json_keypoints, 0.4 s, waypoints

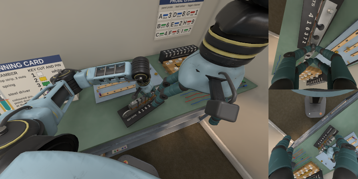R 282 -44 365, 0 0 -100, 0 100 0, 112, tips 19 -66 131, 19 66 131, -19 66 131, -19 -66 131. L 466 79 141, 33 -10 -94, 29 96 0, 7, tips 18 11 131, 19 -12 131, -19 -7 128, -19 7 128. Base. Head 20 50. Camera 125 27 572, 60 22 -77, 34 -94 0
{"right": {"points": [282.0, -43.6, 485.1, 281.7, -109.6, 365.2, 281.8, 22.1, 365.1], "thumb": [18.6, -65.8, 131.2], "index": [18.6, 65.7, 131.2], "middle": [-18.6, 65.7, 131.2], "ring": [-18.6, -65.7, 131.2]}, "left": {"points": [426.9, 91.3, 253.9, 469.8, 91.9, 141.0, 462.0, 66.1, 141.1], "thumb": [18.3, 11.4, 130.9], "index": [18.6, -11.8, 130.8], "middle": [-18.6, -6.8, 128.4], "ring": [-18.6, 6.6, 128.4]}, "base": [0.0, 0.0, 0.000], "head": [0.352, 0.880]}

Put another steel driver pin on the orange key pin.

{"right": {"points": [281.8, -43.8, 485.1, 281.7, -109.7, 365.1, 281.7, 22.0, 365.1]}, "left": {"points": [426.8, 91.4, 251.1, 468.8, 88.8, 138.3, 463.0, 69.7, 138.4], "thumb": [18.3, 5.8, 128.5], "index": [18.6, -3.8, 126.8], "middle": [-18.6, -4.6, 127.5], "ring": [-18.6, 3.9, 127.4]}, "base": [0.0, 0.2, 0.000]}
